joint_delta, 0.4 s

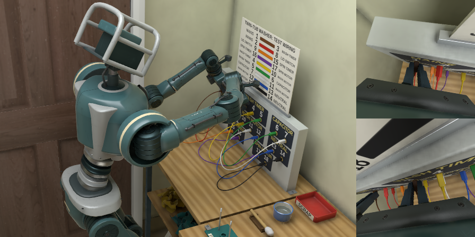R joints 98 0 -102 56 -98 54 -106, 659 73 215, 53 24 -81, -10 -93 -35, 11. L joints 60 11 -17 71 12 -97 1, 676 248 217, 51 11 -85, -10 -98 -18, 11. Torso joints 396. Base. Camera -505 -1315 1149, 45 74 -49, 87 -49 5

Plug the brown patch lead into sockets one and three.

R502503499508498500506510 L496501501509500498501515
